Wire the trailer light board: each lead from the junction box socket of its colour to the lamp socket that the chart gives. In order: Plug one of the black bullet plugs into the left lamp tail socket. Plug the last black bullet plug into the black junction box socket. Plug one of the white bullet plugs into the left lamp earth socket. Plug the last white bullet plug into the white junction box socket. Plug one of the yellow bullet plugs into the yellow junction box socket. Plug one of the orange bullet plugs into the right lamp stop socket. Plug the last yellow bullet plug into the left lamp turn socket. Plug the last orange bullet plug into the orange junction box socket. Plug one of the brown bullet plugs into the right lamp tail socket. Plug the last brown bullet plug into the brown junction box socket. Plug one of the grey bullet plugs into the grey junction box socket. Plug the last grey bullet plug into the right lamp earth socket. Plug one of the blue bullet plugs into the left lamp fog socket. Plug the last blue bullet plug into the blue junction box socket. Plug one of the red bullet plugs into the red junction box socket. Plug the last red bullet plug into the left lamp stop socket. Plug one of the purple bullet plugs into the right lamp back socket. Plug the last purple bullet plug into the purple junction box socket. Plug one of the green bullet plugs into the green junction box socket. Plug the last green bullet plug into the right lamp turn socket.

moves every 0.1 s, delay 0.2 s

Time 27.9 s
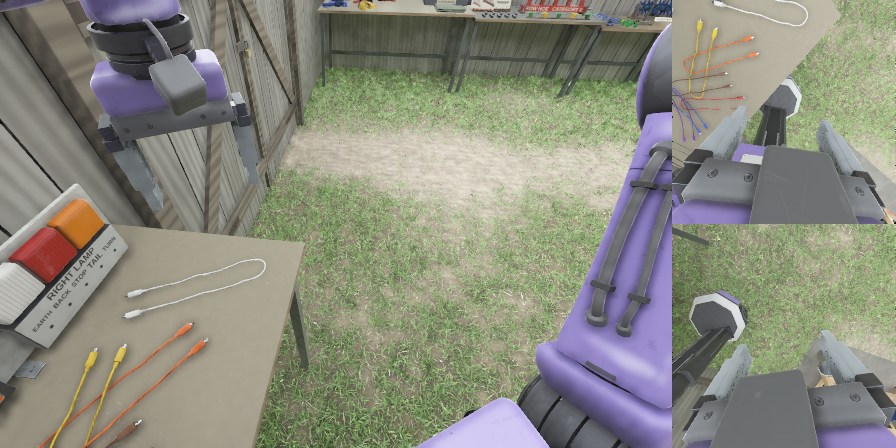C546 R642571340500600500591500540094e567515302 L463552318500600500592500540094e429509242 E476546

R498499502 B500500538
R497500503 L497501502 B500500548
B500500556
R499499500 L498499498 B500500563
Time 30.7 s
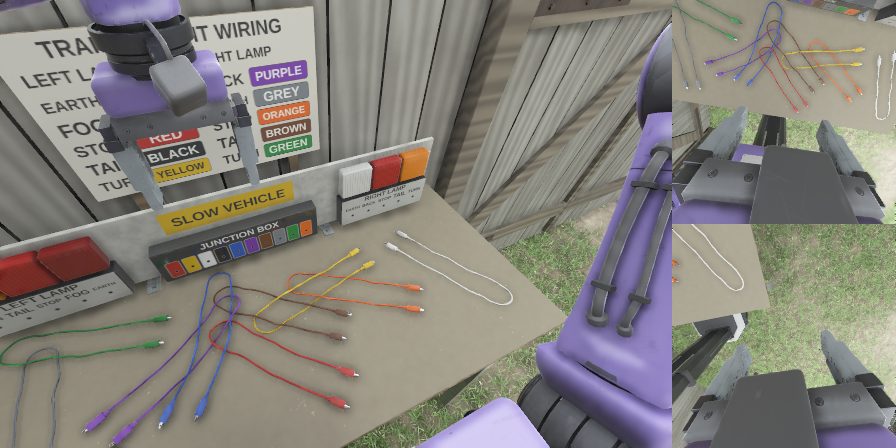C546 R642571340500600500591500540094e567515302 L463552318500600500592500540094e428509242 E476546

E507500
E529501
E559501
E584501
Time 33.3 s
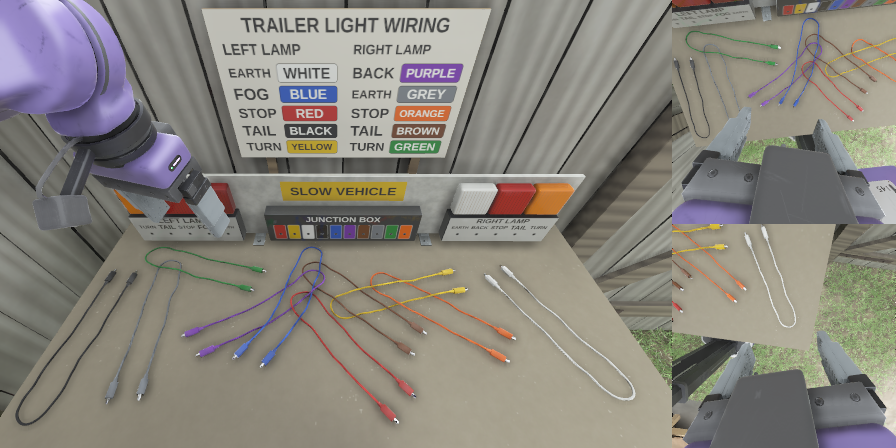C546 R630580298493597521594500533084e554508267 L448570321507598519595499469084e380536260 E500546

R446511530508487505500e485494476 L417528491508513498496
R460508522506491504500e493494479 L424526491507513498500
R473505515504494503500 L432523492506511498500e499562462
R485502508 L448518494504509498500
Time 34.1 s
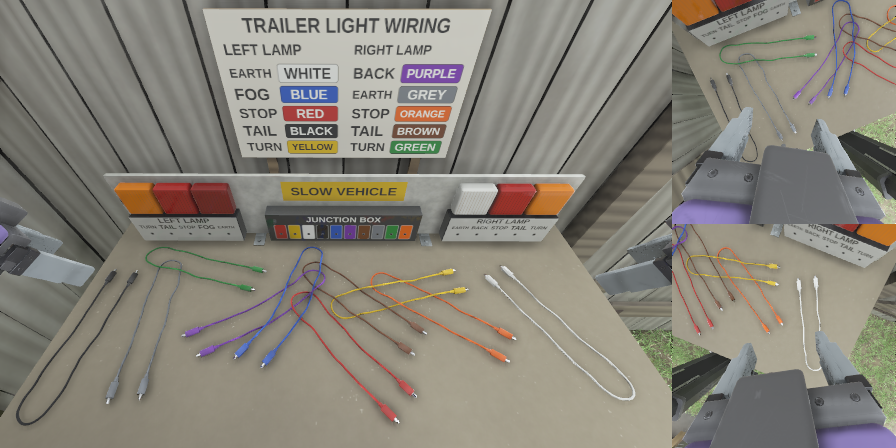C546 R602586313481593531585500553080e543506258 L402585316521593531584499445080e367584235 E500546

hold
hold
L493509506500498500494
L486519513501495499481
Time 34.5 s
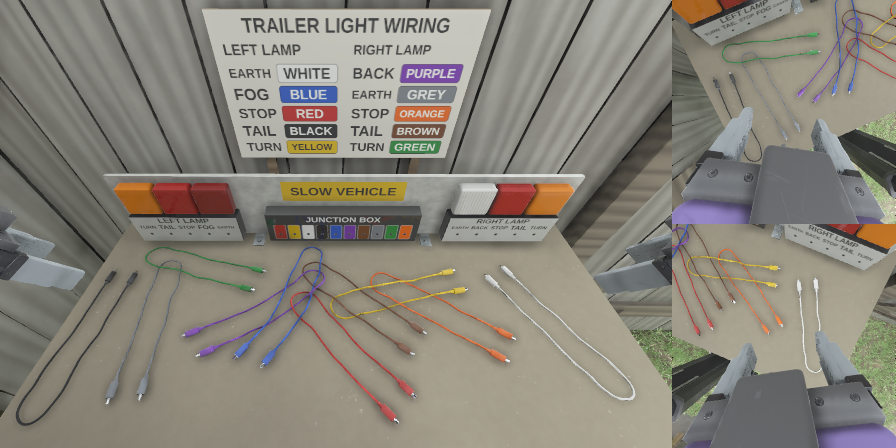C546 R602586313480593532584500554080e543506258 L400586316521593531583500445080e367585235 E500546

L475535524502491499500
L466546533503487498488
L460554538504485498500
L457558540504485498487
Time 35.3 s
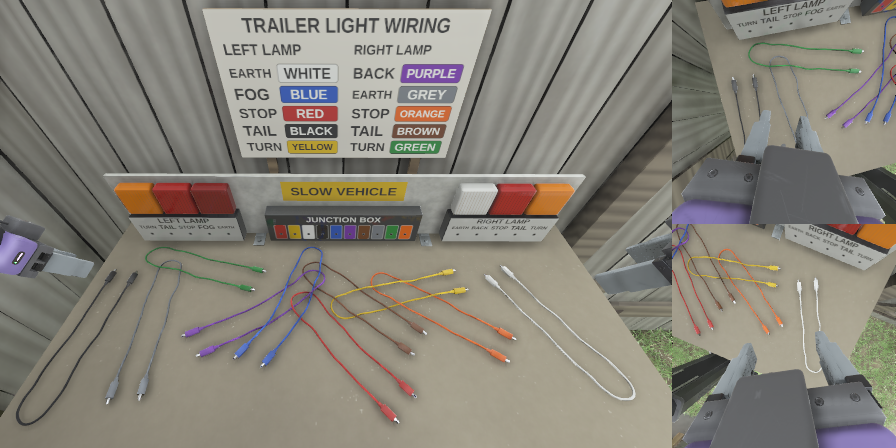C546 R602586313480593532584500554080e543506258 L384609331517591539593499463036e368592233 E500546

L458557539505484500500
L460554537505485500500
L466542530504488500500
L474530521503491501500
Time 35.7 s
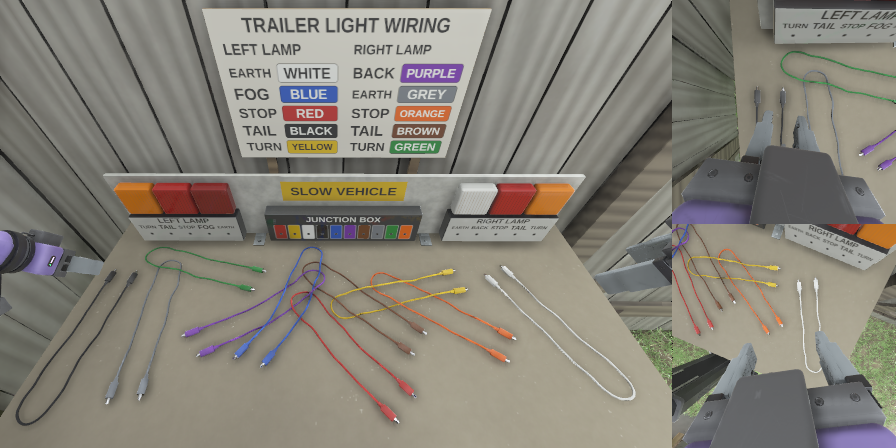C546 R602586313480593532584500554080e543506258 L370628345511589545598499479030e367588236 E500546

L484516512
hold
hold
hold
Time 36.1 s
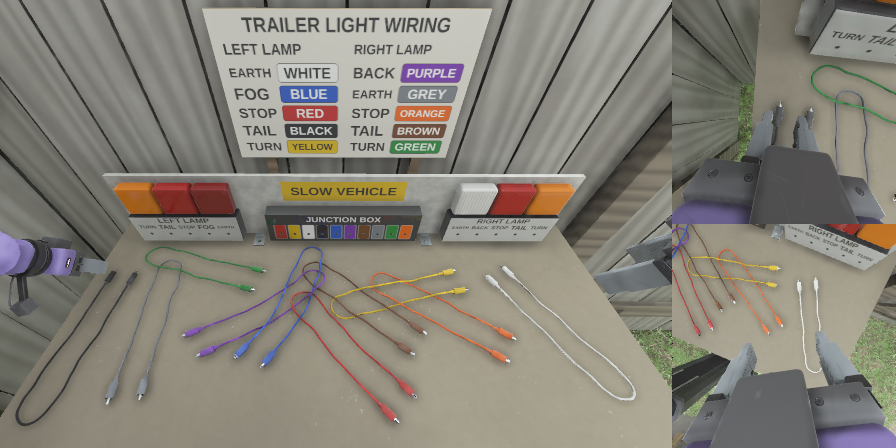C546 R602586313480593532584500554080e543506258 L361640352505587549600500490030e366579243 E500546

hold
L500506501
L500513501
L500524502
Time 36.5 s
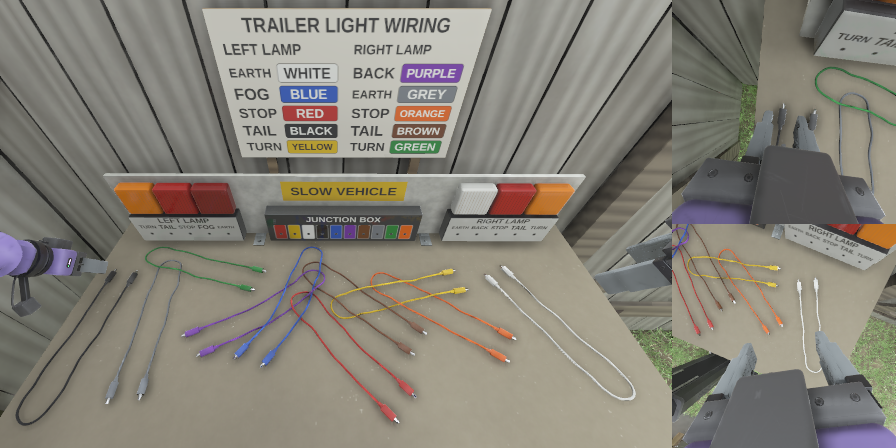C546 R602586313480593532584500554080e543506258 L360640353505587549600500491030e366578244 E500546

L500530503500501500500
L500530503
R500500500 L500524503
L500514502
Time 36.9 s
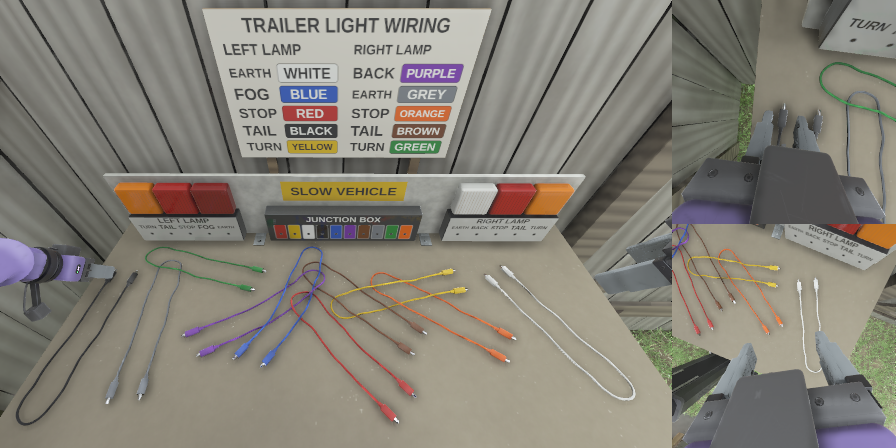C546 R602586313480593532584500554080e543506258 L360648354505587549600500490030e366573247 E500546

hold
hold
hold
hold
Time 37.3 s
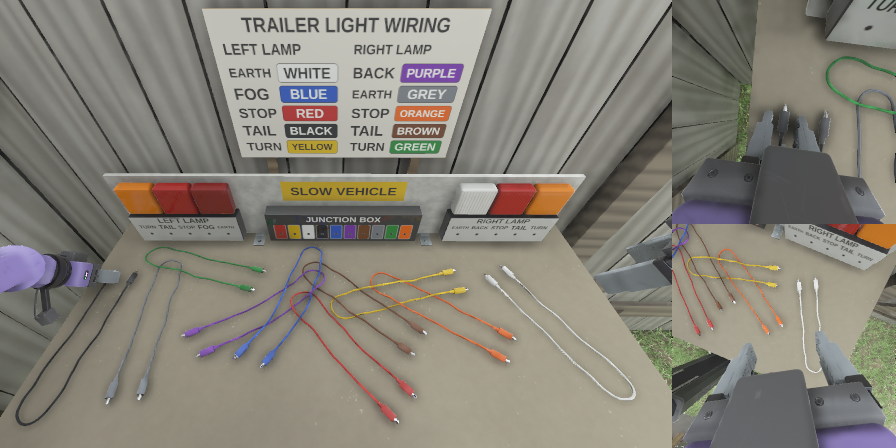C546 R602586313480593532584500554080e543506258 L360653354505587549600500490030e367569252 E500546

L501500500500500500470
hold
hold
hold
L500496500
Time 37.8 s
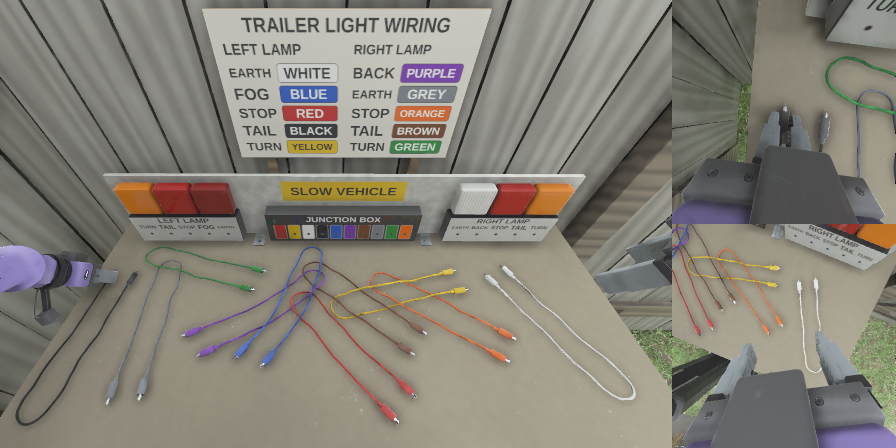C546 R602586313480593532584500554080e543506258 L360653354505587549600500490011e367569252 E500546

L500488500
L503477501
L508465502
L520460505500499500500
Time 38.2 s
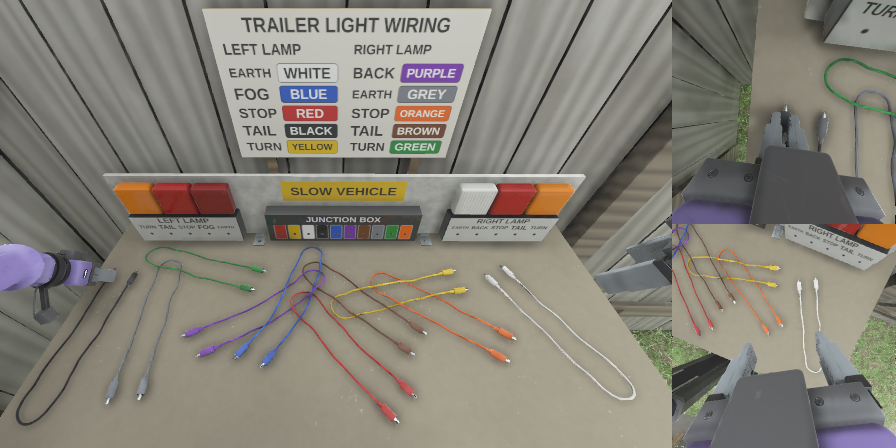C546 R602586313480593532584500554080e543506258 L360651354505587549599500490011e367569251 E500546

L535462509500497500500e498502496
L549472514500495500500e502485510
L559483517500495500500
L561494520500495500500
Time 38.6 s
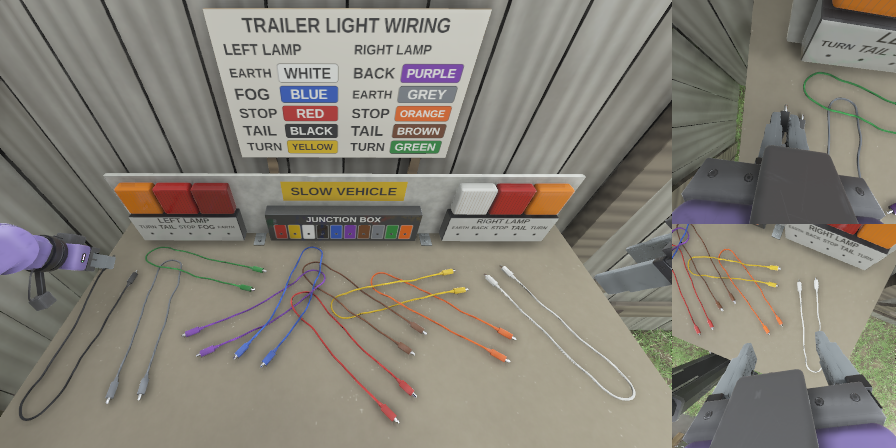C546 R602586313480593532584500554080e543506258 L367639357504587550600500492011e366572247 E500546

L557502521500496500500
L545509522500496499500
L532513524
L519514523
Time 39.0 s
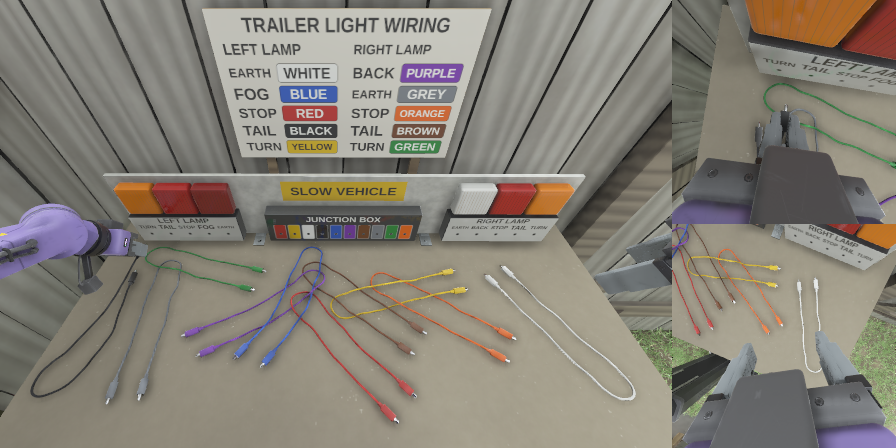C546 R602586313480593532584500554080e543506258 L386636363500587550600501498011e369561257 E500546

L509512519
L503508513
L501504507
hold
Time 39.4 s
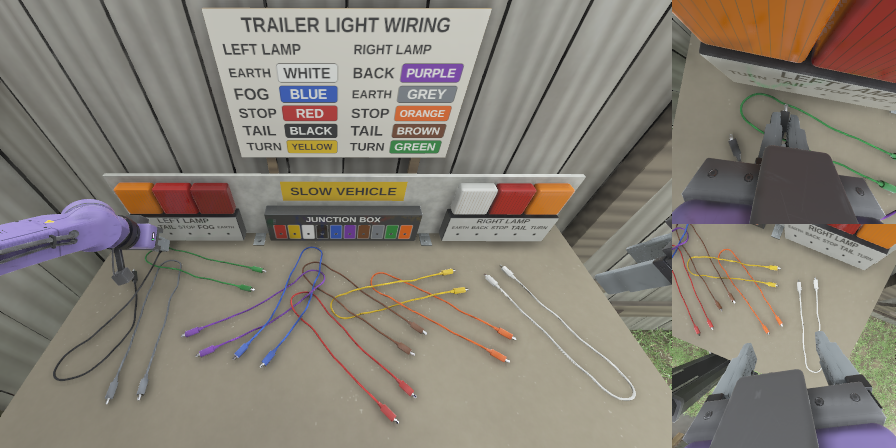C546 R602586313480593532584500554080e543506258 L392641370501587549600500500011e375554269 E500546

L500500501
hold
hold
hold
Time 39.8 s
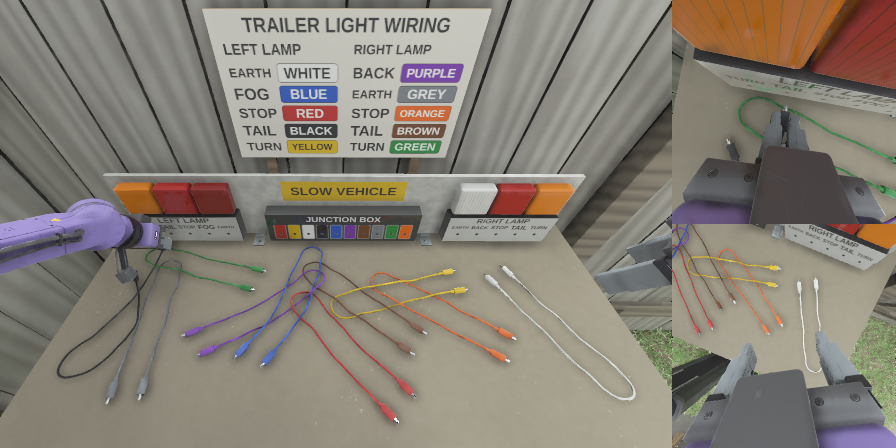C546 R602586313480593532584500554080e543506258 L392641371501587550600500500011e377554271 E500546

L499500504
L499501508
L499501512
L500501513
L500500515501500500500
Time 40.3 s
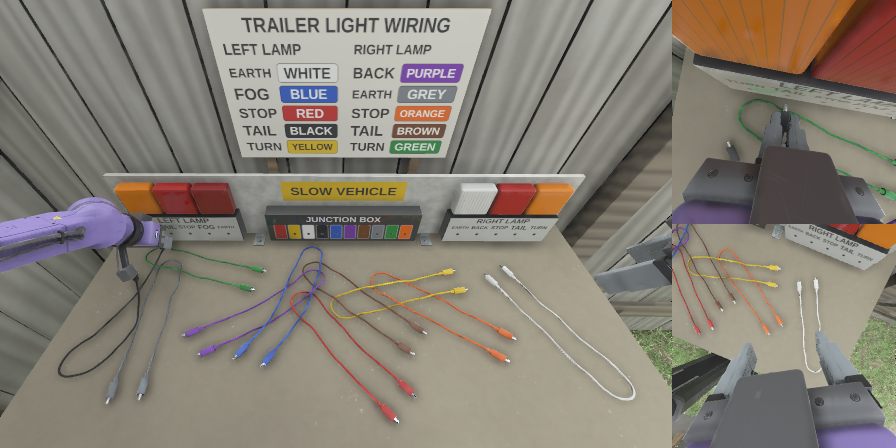C546 R602586313480593532584500554080e543506258 L392642373501587550600500499011e377554272 E500546

L500500516502500500500
L500500518503500500500
L500500520504500500500
L500500520
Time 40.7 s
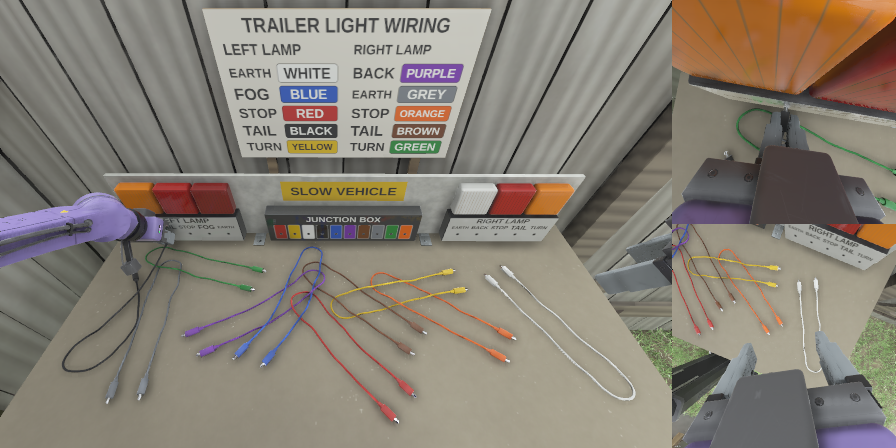C546 R602586313480593532584500554080e543506258 L392642377501587550600500499011e379555276 E500546

L499500515
L499500509502499500500
L500500503500499500500
L500500501
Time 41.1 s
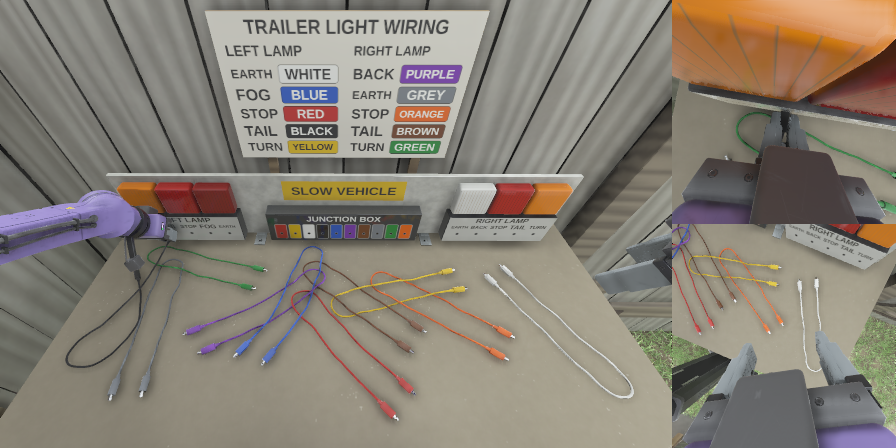C546 R602586314480592533584499554080e543506260 L392642380501586550600499499011e381555280 E500546

L500500502500500500500
L500500502
hold
hold
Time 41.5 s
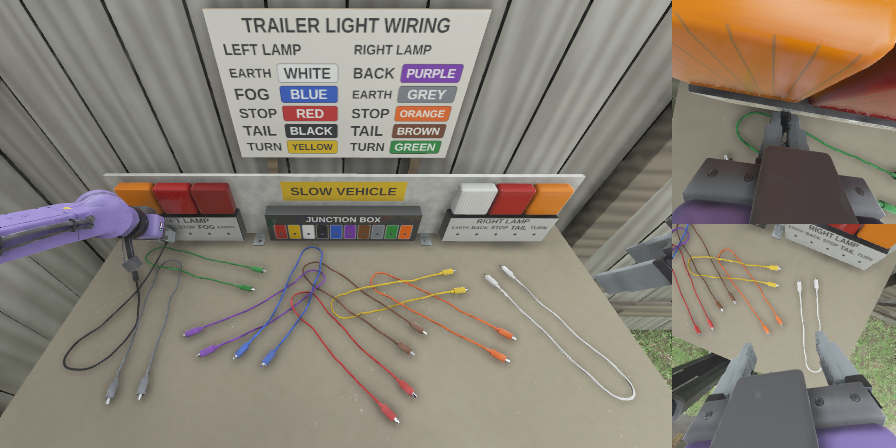C546 R602586313480593532584500554080e543506258 L392642378500587549600500500011e381554278 E500546

R500500502 L500500502
L500500502501500500512
hold
hold
hold
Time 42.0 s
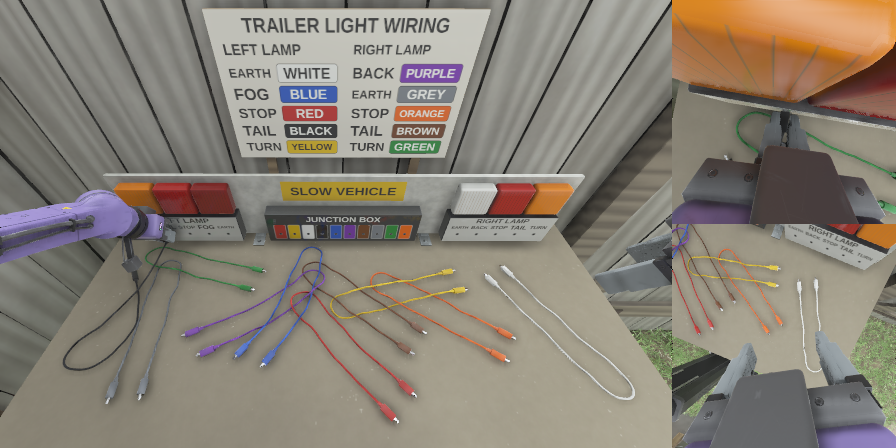C546 R602586313480593532584500554080e543506258 L392641378500587550600500500023e380554277 E500546

L500497498
L500491494
L498483487500498500500e491495483
L494477479500494500500e487492473
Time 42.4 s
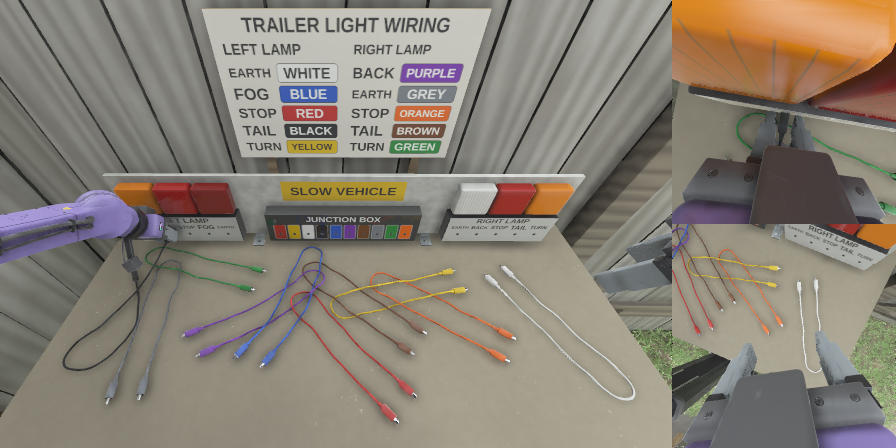C546 R602586313480593532584500554080e543506258 L392641378500587550600500500023e380554277 E500546

R500500499 L487481470500485500504e487490470
L477493463500474500500e489490472
L469506459499465500500e492492476
L464514458499461500500
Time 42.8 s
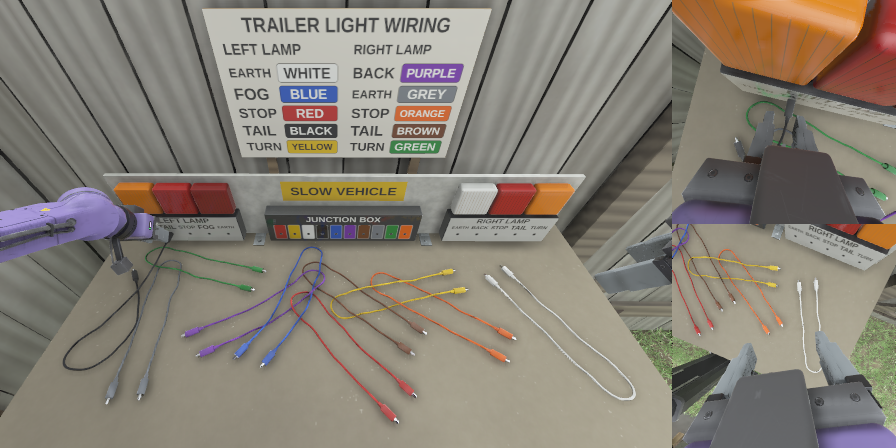C546 R602586313480593532584500554080e543506258 L389635371496586550600500509027e377552270 E500546

L467516463500464500503
L474513471500472500500
L483508481500482500500
L491504490
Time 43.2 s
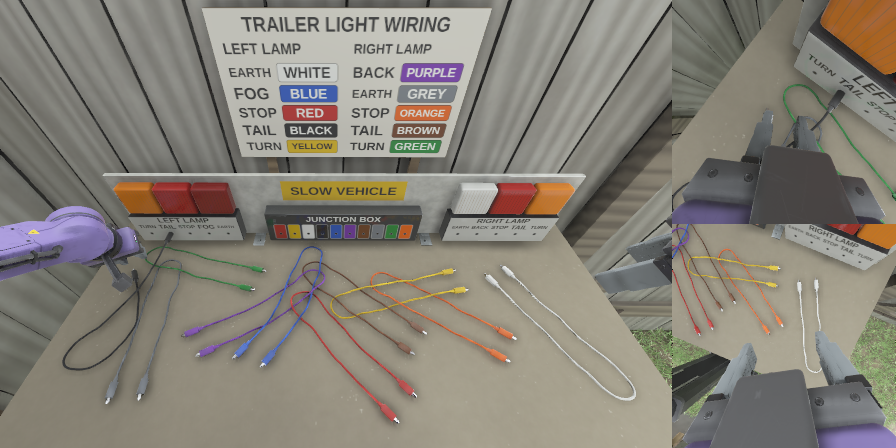C546 R602586313480593532584500554080e543506258 L379639358477587544588499547030e374550263 E500546

L497502496499496501500
L499501499
hold
L500500500500500500500
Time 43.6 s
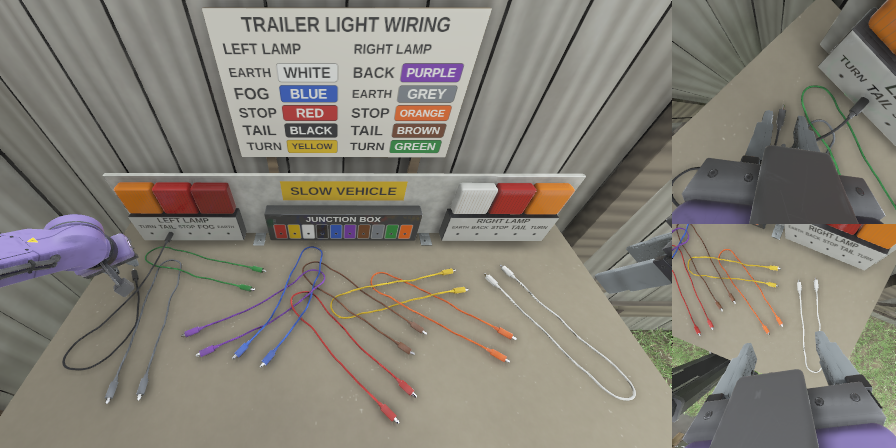C546 R602586313480593532584500554080e543506258 L376640355472587541582500557030e374549262 E500546

L500501500
L500506500
L499513500500501500500
L499523501500502500500
L499530502500503500500e500512511
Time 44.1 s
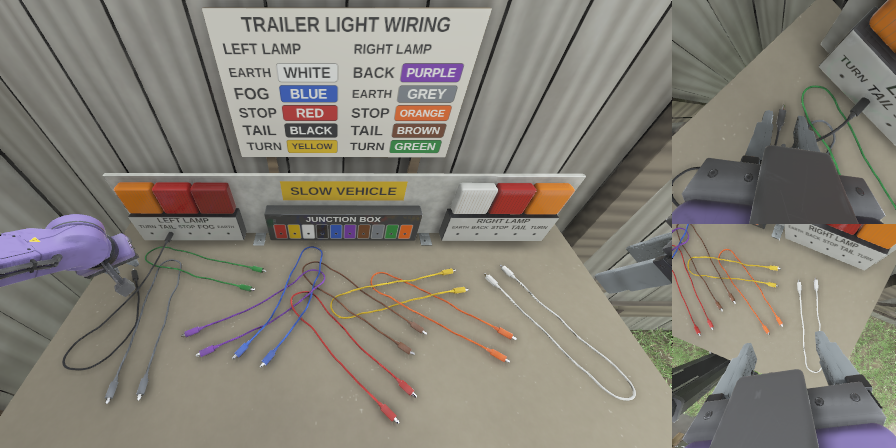C546 R602586313480593532584500554080e543506258 L376641355472587541582500557030e375549263 E500546

L499529502500503500500e500513511
L499523501
L500514500
L500506500500501500470
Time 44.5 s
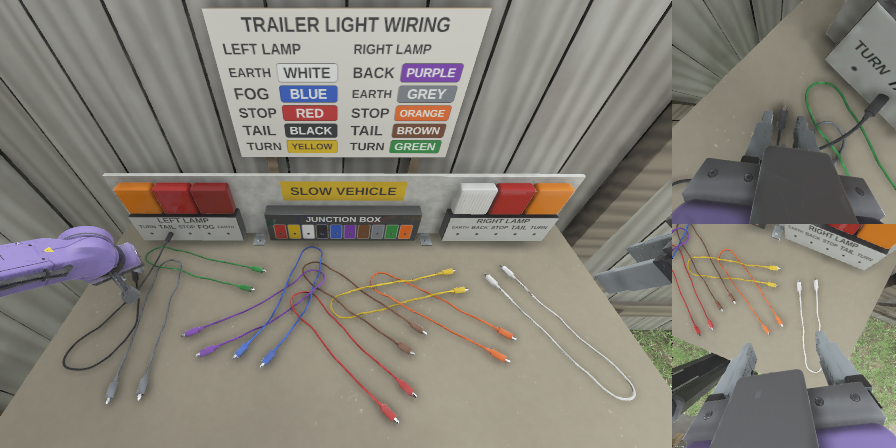C546 R602586313480593532584500554080e543506258 L375649355472587542584500555030e375552266 E500546

hold
L500500500
hold
L500499500
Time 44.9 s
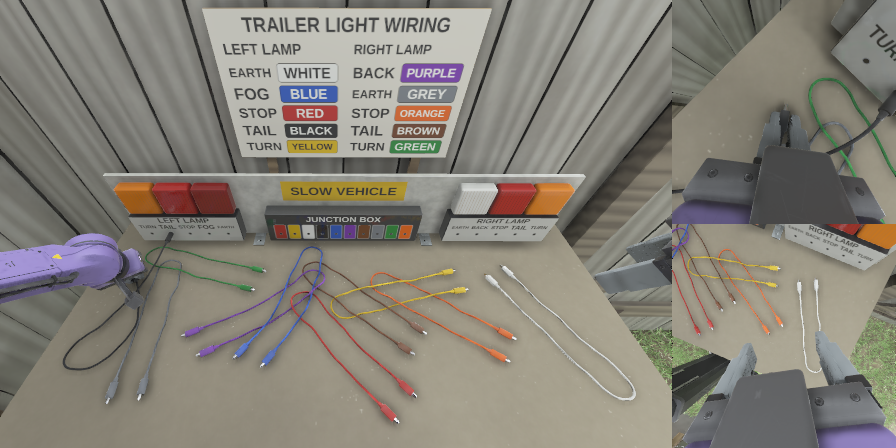C546 R602586313480593532584500554080e543506258 L375652355473587542584500554011e375553267 E500546

L500490500
L502479500
L509465501500501500500
L520455501500502500500e500484486
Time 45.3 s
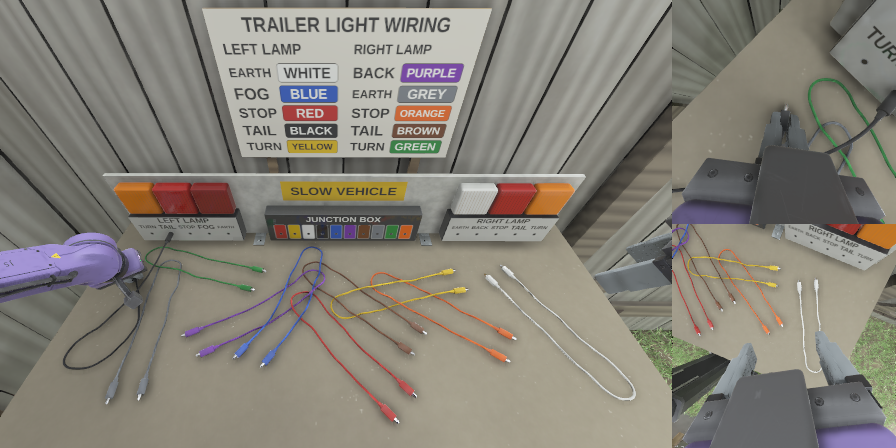C546 R602586313480593532584500554080e543506258 L375651355473587542585500553011e375553267 E500546

L537451503500505500500
L553451504500507500500
L564453505500509500500e515471504
L570454505500510500500e519470509
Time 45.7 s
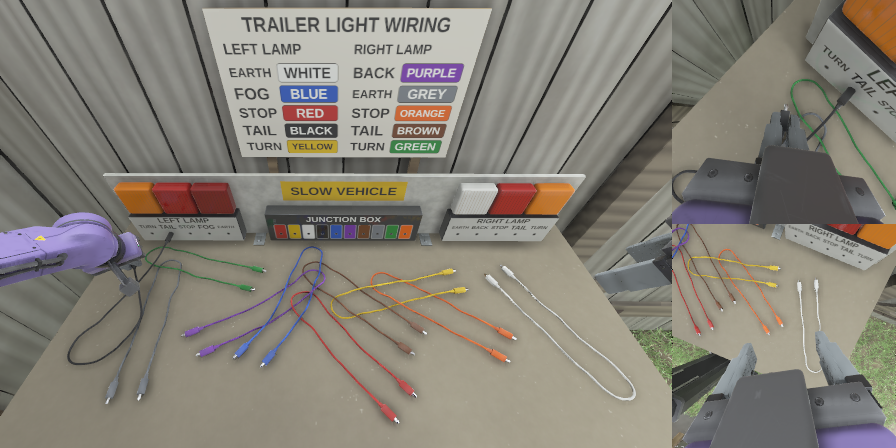C546 R602586313480593532584500554080e543506258 L383637356475587543586500551011e375548263 E500546

L572458504500511500500e522471512
L573463504500511500500e525472516
R500500499 L574473504499511500500e528475520
L575482505499511499500e532478525
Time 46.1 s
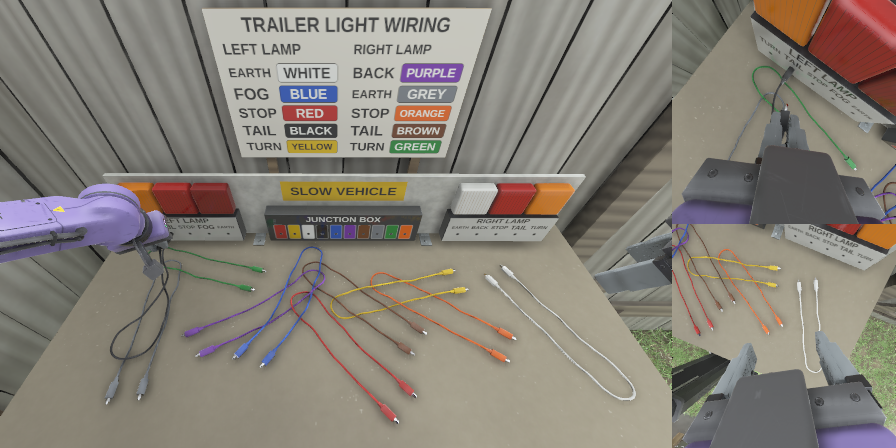C546 R602586313480593532584500554080e543506258 L405623357479586546591500541011e380539265 E500546

L576493505500511499500e536483530
L577503506500511499500e539487534
L579513505500511499500e542493538
L580520505500511499500e546498540
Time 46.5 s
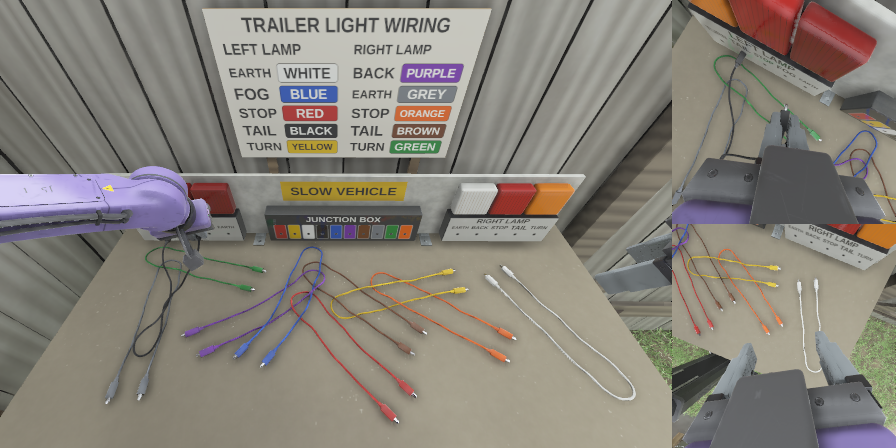C546 R602586313480593532584500554080e543506258 L429617359484587548595501530011e391531272 E500546

L580526505500512499500e550503541
L581528505500512499500e552508540
L581529506500512499500e554513538
L580529506501512499500e554518535
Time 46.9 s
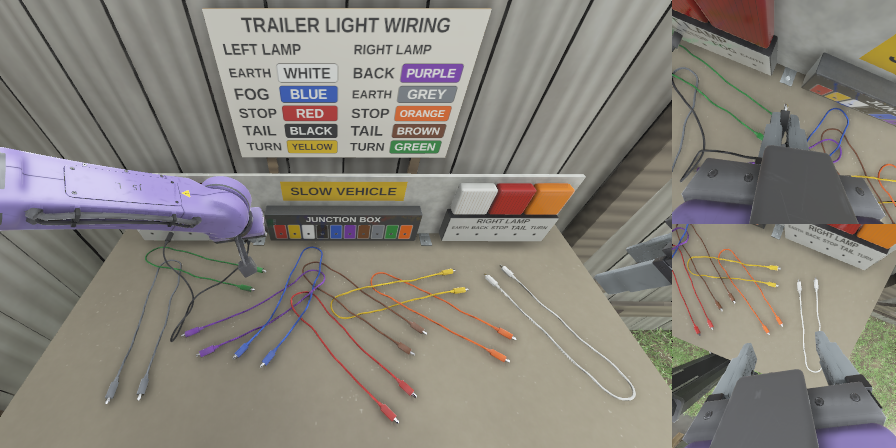C546 R602586313480593532584500554080e543506258 L454623361490587549598501518011e406529285 E500546

L574529508501511499500e551522531
L566528510501510499500e546525526
L550526516500507499500e537527522
L535523520500505499500e528527518
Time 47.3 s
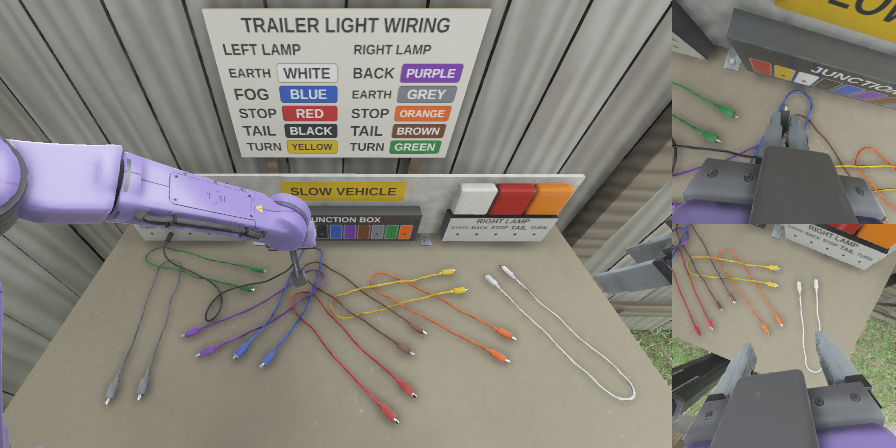C546 R602586313480593532584500554080e543506258 L479633363497587550600501505011e423534297 E500546

L519519521e517523513
L508514518
L501508513
L499503507501500500500
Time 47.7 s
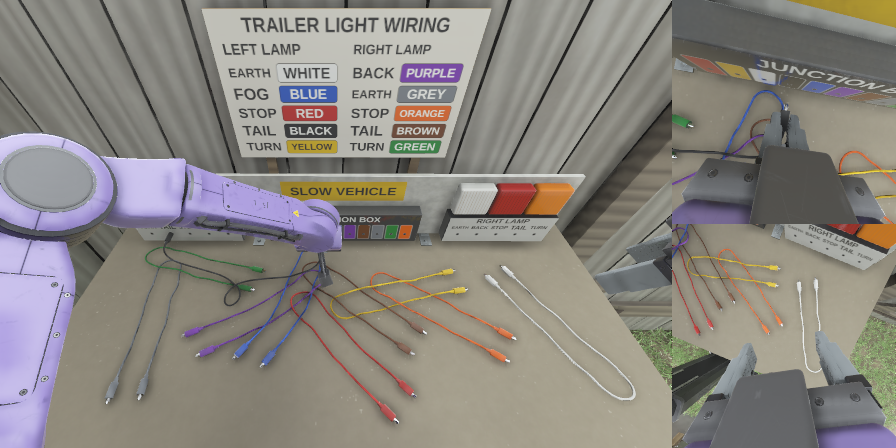C546 R602586313480593532584500554080e543506258 L491640368500587549600500500011e434542303 E500546

hold
hold
L499500500
hold
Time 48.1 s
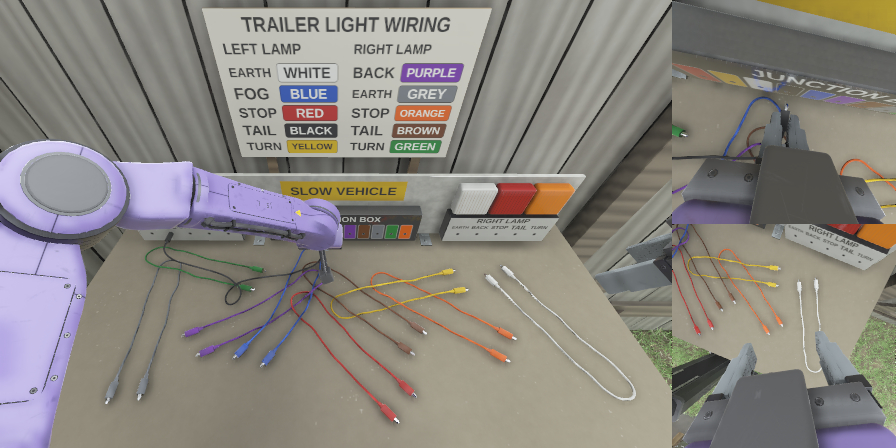C546 R602586313480593532584500554080e543506258 L491641370500587550600500500011e435544304 E500546

L499500502
L499500506
L499500510
L499500512
L500500514
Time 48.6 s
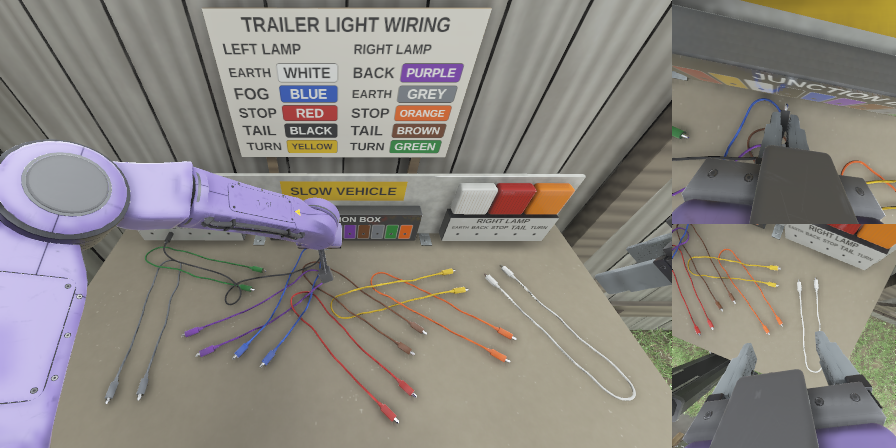C546 R602586313480593532584500554080e543506258 L491641371500587550600500500011e435545305 E500546

L500500516501500500500
L500500517502500500500
L500501520503500500500
L500501521504500500500
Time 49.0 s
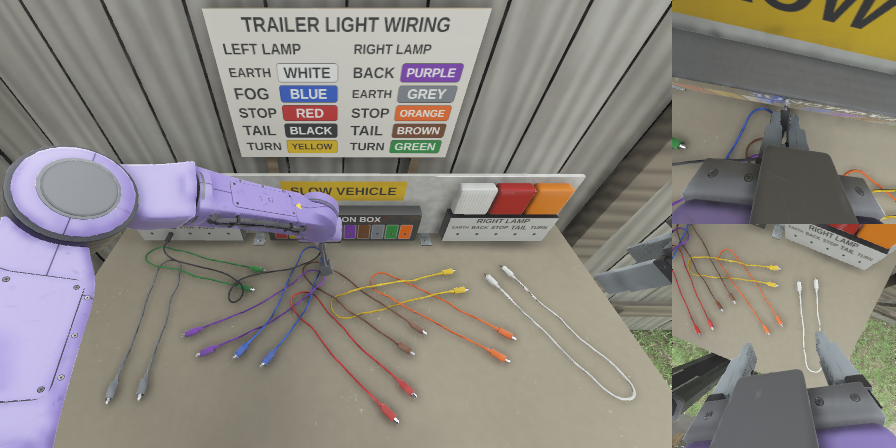C546 R602586313480593532584500554080e543506258 L491642376500587550600500500011e436547306 E500546

Le501506502
L499500512503500500500
L499500506501500500500
L499500502500500500500
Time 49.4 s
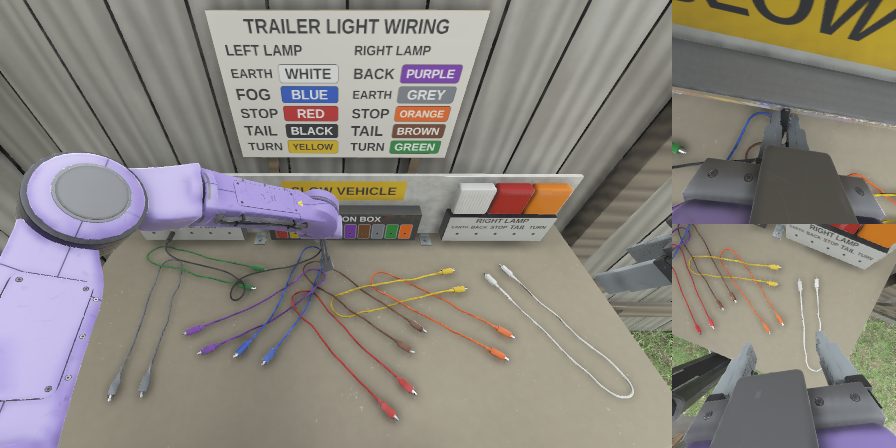C546 R602585313480592533584499554080e543506260 L491642379500587550600500500011e437549308 E500546

hold
L500500502
hold
hold
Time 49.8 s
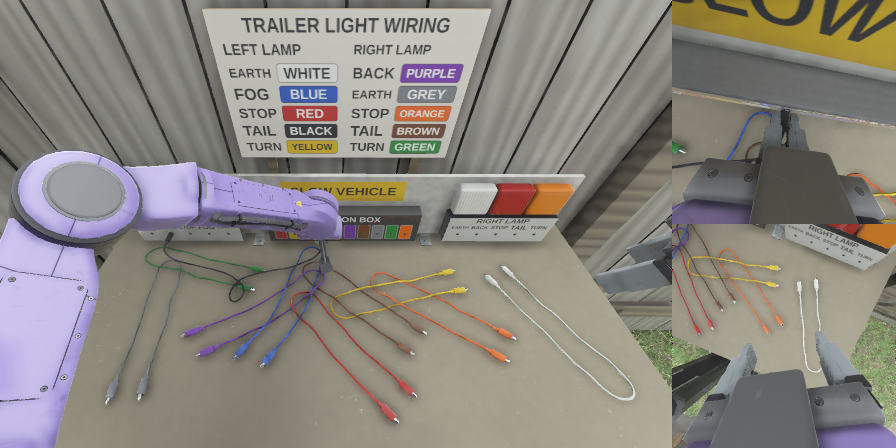C546 R602586313480593532584500554080e543506258 L491642377500587550600500499011e436548306 E500546

hold
L500500502501500500512
hold
hold
hold
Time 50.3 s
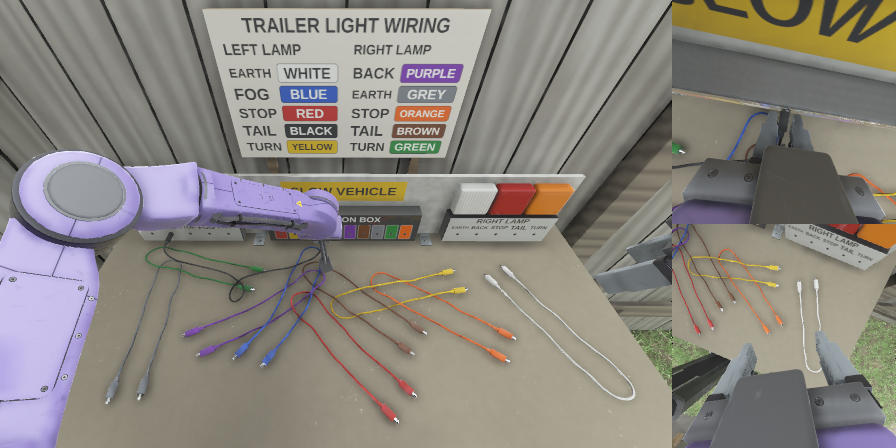C546 R602586313480593532584500554080e543506258 L491642377500587550600500499019e436548306 E500546

R501501500500500500495 L499498499
R505507500500502500500 L500491495
R512517501501505501489 L498483490
R523532501502509502500 L492471482499501500503e481477489
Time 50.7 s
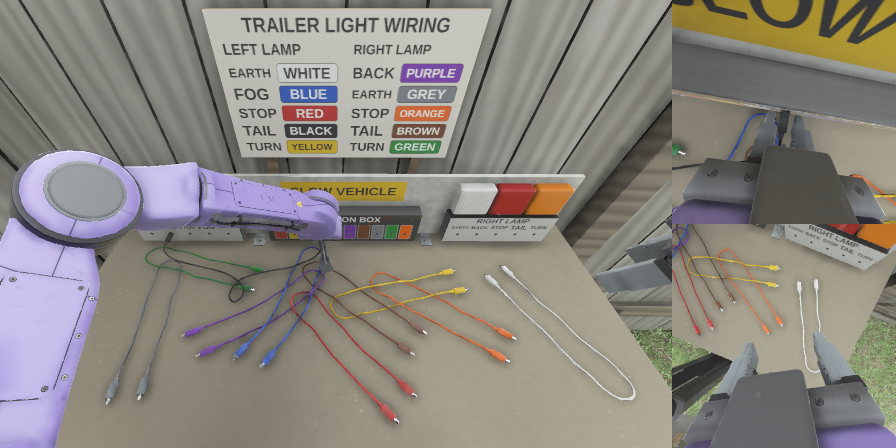C546 R602586313480593532584500554075e543506258 L491642377500586550600500499023e436548306 E500546

R532545501504512502489 L482463473499503500509e467470482
R539554501505514502500 L466459466498506500500e449467474
R541557501505515501489 L451459461497509500507e434469465
R542558501505516501500 L439461459497511500500e423476457
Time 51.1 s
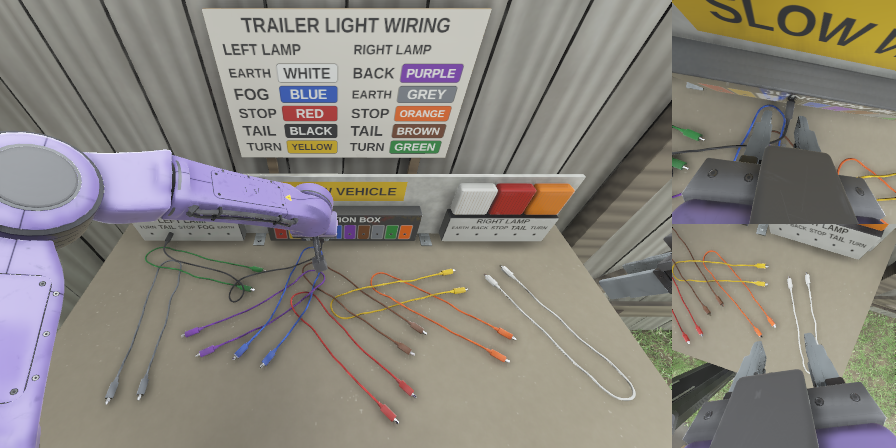C546 R609596314481591536589501545053e550506262 L488633371501587550600500498032e431542303 E500546

R542558501505516501489e557517526 L434462458496512500507e418486449
R540556501505516501500e556520522 L432463458496513501500e417497442
R538552500505514500500e552522518 L433463457496513501507e420508435
R530540500504511500500e541518512 L433463457497513501500e423521430
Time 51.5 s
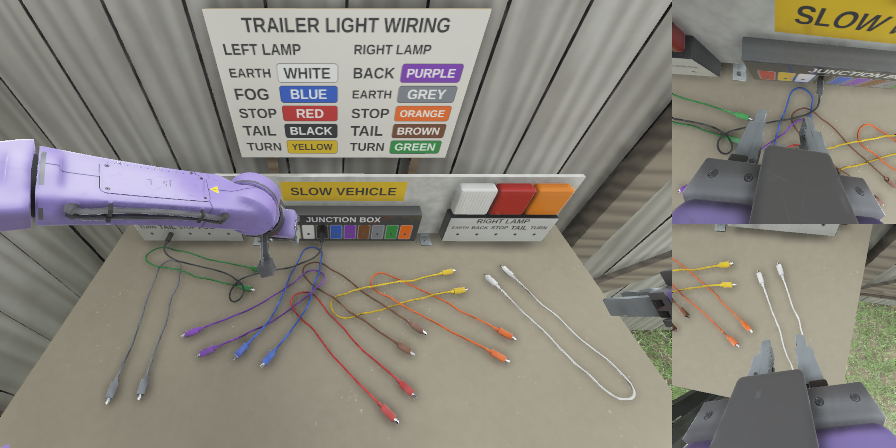C546 R622615314485589544595501530031e567510271 L469620359507588547599500486046e409533290 E500546

R521528500503508499500e529514507 L433463456497512501507e429535426
R512515500 L433463456496512501500e435557429
L433464456496513501506e444580434
R502502500500501500500 L434464457496514501500e458593444
